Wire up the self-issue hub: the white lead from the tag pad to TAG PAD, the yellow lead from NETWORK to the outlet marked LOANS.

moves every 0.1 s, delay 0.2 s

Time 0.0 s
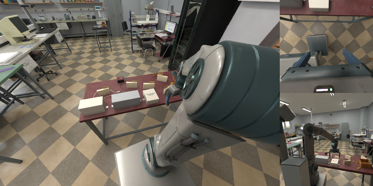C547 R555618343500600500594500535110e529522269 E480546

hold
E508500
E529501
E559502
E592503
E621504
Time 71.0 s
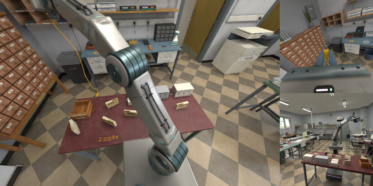C549 R387519397427525564569522569016e491540307 E491549

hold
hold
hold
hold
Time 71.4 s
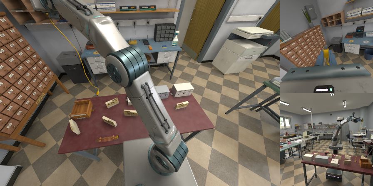C549 R387519397427525564569522569016e491540307 E491549

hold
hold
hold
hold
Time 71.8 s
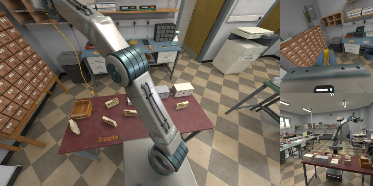C549 R387519397427525564569522569016e491540307 E491549

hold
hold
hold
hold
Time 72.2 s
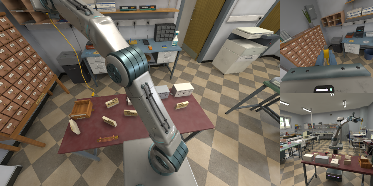C549 R387519397427525564569522569016e491540307 E491549

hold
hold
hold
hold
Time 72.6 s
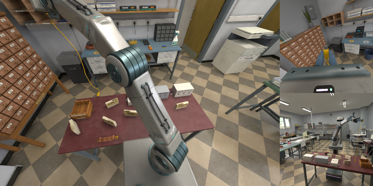C549 R387519397427525564569522569016e491540307 E491549

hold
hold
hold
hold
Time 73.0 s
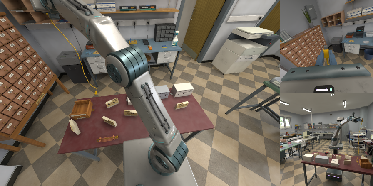C549 R387519397427525564569522569016e491540307 E491549

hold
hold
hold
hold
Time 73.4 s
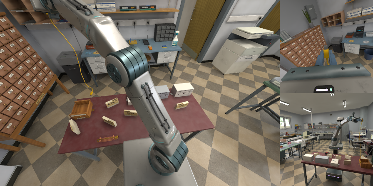C549 R387519397427525564569522569016e491540307 E491549

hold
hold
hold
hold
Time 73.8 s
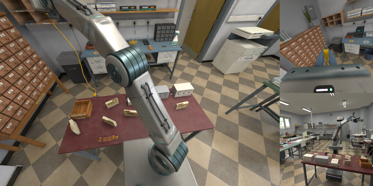C549 R387519397427525564569522569016e491540307 E491549

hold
R505497500501500499500
R510494500502500497500
R519488498505499493500
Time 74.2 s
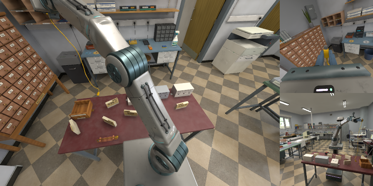C549 R387519397427525564569522569016e491540307 E491549

R526483496507499489500
R532484495507499485500
R534488495507499483500
R534495496505498483500
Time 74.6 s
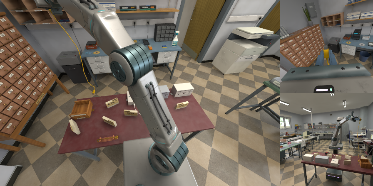C549 R394515396429527565570510571016e495537305 E492549

R536500496503498482500
R541503496501498481500
R547503495500498479500
R557503494499498478500
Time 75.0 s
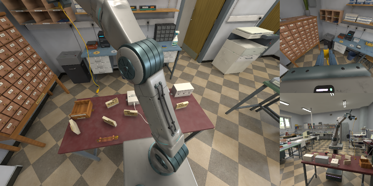C549 R409512394436539566568487573016e501533303 E491549

R565503494498498477500
R570503494497499477500
R571503495496499478500
R572503495495500480500
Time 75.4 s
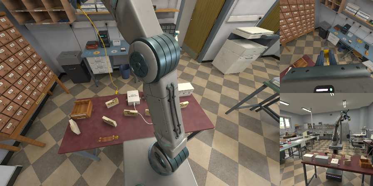C549 R432513392449557564558468575016e509529300 E492549

R573502495494501482500
R574502494494501483500
R574502495494501485500
R575502495494502486500
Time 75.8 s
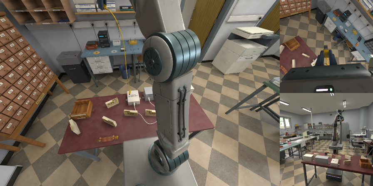C549 R462515390468574560547457577016e517527297 E491549

R576501495494502487500
R574501494494501487500
R572501495495501488500
R566501496496501490500
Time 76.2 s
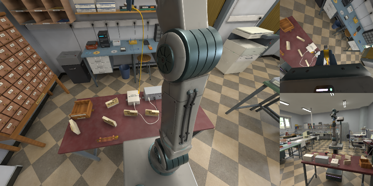C549 R493515387486583553539455581016e524525294 E491549

R559500496496501492500
R549500496497501493500
R542503497497502494500
R539512498494506497500
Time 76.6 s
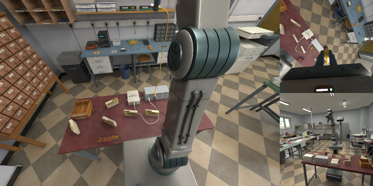C549 R521516385498588548533455583016e529524294 E491549

R540525500488511501500
R545544500479520506500
R549560496474527509500
R552569486475528509500
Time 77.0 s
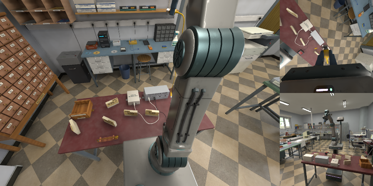C549 R538521384506592538538463584016e533525297 E491549

R554571475480525507500
R554571467489519504500
R554572466496513502500
R553573470499511500500
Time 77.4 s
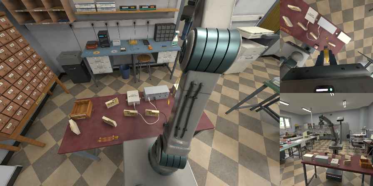C549 R560549379501600503571497570016e538527300 E491549

R551575477500511499500
R549577487500511499500
R546576494500511499500
R542576504500511499500
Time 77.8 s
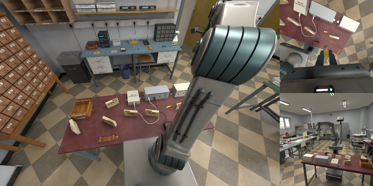C549 R582580367499600500583501556016e541524291 E491549

R539577513500511499500
R535577523500511499500e523527551
R532577531500511500500e525535556
R528577541500511499500
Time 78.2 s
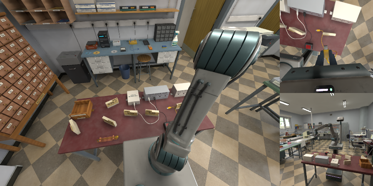C549 R601612368500600499591501542016e549529303 E491549

R526577549500511499500
R521572553501510499500
R516564553501509500500
R509547542501506500500
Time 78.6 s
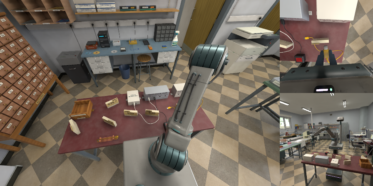C549 R613645384500600498596501526016e560547327 E491549

R504531530501504500500
R501514517
hold
R499500502
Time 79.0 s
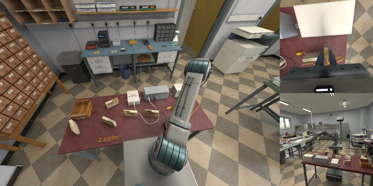C549 R619666400500600498599501517016e568568342 E491549

hold
hold
hold
hold
R500499501
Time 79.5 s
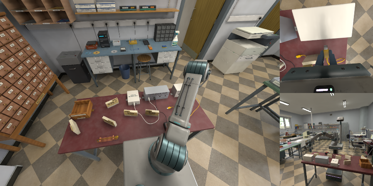C549 R619667402500600499599500516016e568570343 E491549

hold
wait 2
R500506501
R499513502500500499500
R499525504
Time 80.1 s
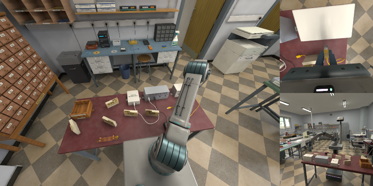C549 R619667403500600499599500516016e568570343 E491549

R499533504500501499500
R500538503
R500537501
R500529500
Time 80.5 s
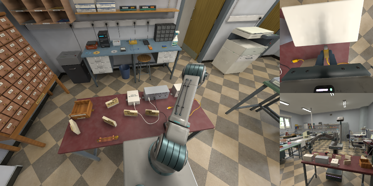C549 R618678404501600499599499515016e569576346 E491549

R500519500
R500508500
hold
hold
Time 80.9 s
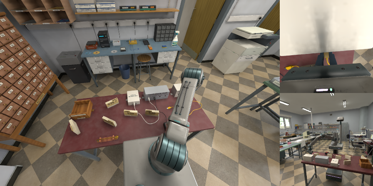C549 R618689404501600499599499515016e571583348 E491549

R500500500
hold
hold
R500500499
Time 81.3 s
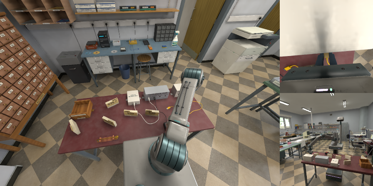C549 R618689404501600499599499515016e571583348 E491549

hold
R500500500
hold
hold
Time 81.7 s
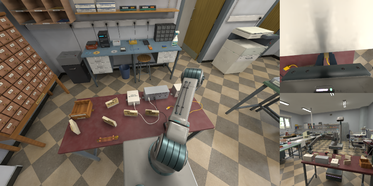C549 R619689404501600499599499515016e571583348 E491549

hold
hold
hold
hold
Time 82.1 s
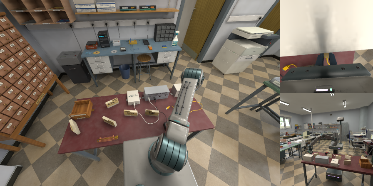C549 R619689404501600499599499515016e571583348 E491549

hold
hold
hold
hold
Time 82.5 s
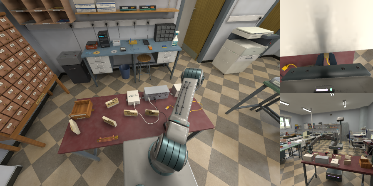C549 R619689404501600499599499515016e571583348 E491549

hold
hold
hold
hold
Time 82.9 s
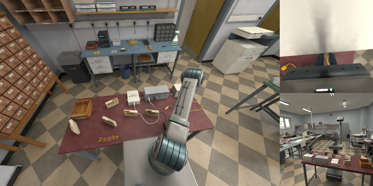C549 R619689404501600499599499515016e571583348 E491549

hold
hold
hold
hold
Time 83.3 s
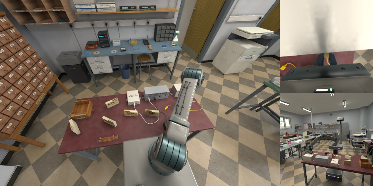C549 R619689404501600499599499515016e571583348 E491549

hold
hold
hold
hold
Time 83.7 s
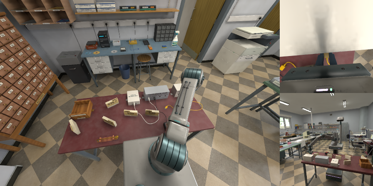C549 R619689404501600499599499515016e571583348 E491549

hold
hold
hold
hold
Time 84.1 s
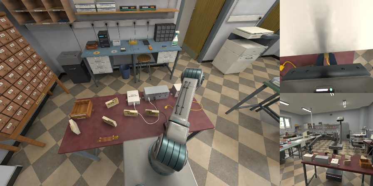C549 R619689404501600499599499515016e571583348 E491549

R500500502
R499499504
R499499505
R499500506500499500500
R499500507
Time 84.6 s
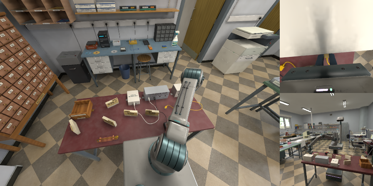C549 R618689405501600499599499515016e571584349 E491549

R498500510501500500500
R498500511
R498500510502500500500
R499500507
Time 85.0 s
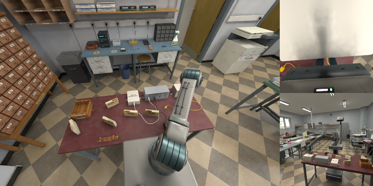C549 R618689408501600499599499516016e571586350 E491549

R499500507
hold
R499500507
hold
R498500509
R498500510502500500500
hold
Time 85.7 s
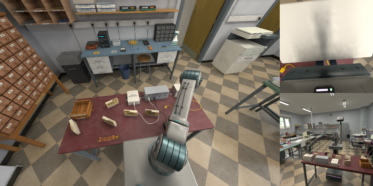C549 R618689409501600499599499516016e571587350 E491549

hold
R499500508502500500500
R499500506
R499500504501500500500
R499500502500500500514
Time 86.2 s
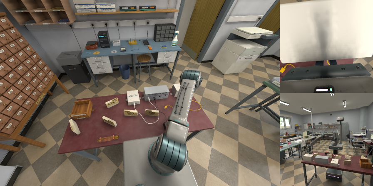C549 R618689409501600499599500516016e571588351 E491549

R500500501
hold
hold
R501499499
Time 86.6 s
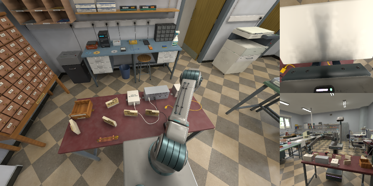C549 R618689409501600499599500516030e571587350 E491549

R501494499
R501487499
R501475499
R499465499
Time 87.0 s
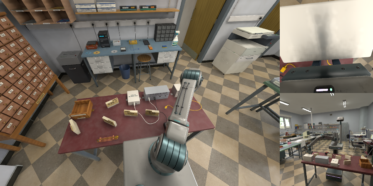C549 R618688409501600499599500516030e571586349 E491549

R497457498500497500500e489473493
R492457495500493500504e487470491
R486466490500485500500
R479478484500478500500
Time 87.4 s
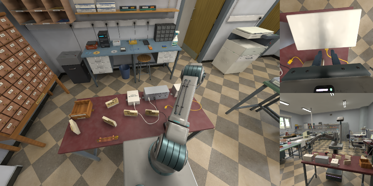C549 R617673408501600499598499519030e569578347 E491549

R474489480500472500500
R471496478500468500500
R470499477500467500500
R470499476500467500500
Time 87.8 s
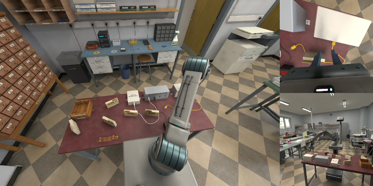C549 R608665401501600500586499551034e564564341 E491549

R470499476500466501500
R470499477500466501500
R470500478500467500500
R469502477500467500500
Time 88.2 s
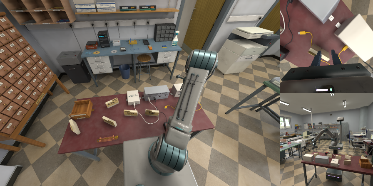C549 R595664391501600501551499586034e561552333 E492549

R469506477499467500500
R471511477499468501500
R473515480500471501500
R478516483500475501500
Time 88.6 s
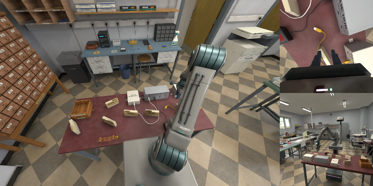C549 R582666381501600501505499600034e559545326 E491549

R484513488500483500500
R490509493500490500500
R495504497500495500500
hold
